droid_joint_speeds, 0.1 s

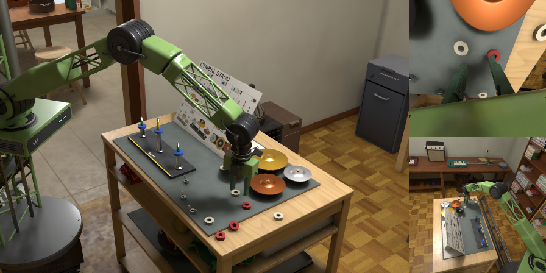R joints 9 57 68 0 55 -80, 1052 -160 815, -1 0 -100, 95 -33 -1, 44. Torso joints 573. Base. Camera 1316 -1473 1805, -25 83 -50, 96 29 0

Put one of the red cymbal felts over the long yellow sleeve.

[0.03, 0.18, -0.34, 0.00, 0.17, -0.03, 0.58, -0.001, 0.000, 0.000, 0.00]
